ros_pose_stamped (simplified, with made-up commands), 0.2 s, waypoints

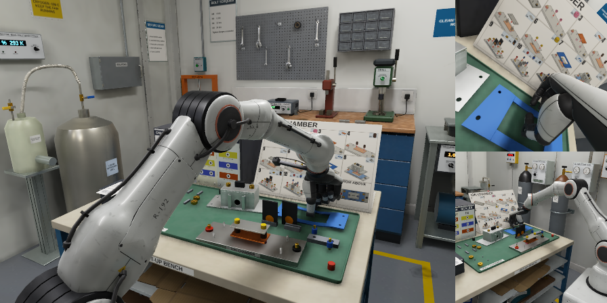R 820 -205 5, 0 0 -100, 100 -7 0, 9, tips 25 45 155, 25 89 157, 9 62 105, -14 58 94, -30 55 85. Base. Camera -169 -343 491, 88 40 -27, 40 -91 -3
pose: {position: {x: 0.8199, y: -0.2049, z: 0.0045}, orientation: {x: 0.732, y: 0.682, z: 0.002, w: 0.000}}
gripper: {position: 0.0091}
thumb: {thumb_x: 0.0246, thumb_y: 0.0449, thumb_z: 0.1550}
index: {index_x: 0.0252, index_y: 0.0886, index_z: 0.1569}
middle: {middle_x: 0.0091, middle_y: 0.0621, middle_z: 0.1053}
ring: {ring_x: -0.0139, ring_y: 0.0575, ring_z: 0.0943}
little: {little_x: -0.0303, little_y: 0.0553, little_z: 0.0845}
base: {forward: 0.0000, left: 0.0000, turn_left: 0.000}

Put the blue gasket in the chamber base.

pose: {position: {x: 0.8198, y: -0.2048, z: 0.0038}, orientation: {x: 0.732, y: 0.682, z: 0.001, w: -0.001}}
gripper: {position: 0.0048}
thumb: {thumb_x: 0.0246, thumb_y: 0.0479, thumb_z: 0.1550}
index: {index_x: 0.0253, index_y: 0.0836, index_z: 0.1569}
middle: {middle_x: 0.0083, middle_y: 0.0625, middle_z: 0.1051}
ring: {ring_x: -0.0139, ring_y: 0.0576, ring_z: 0.0943}
little: {little_x: -0.0295, little_y: 0.0553, little_z: 0.0839}
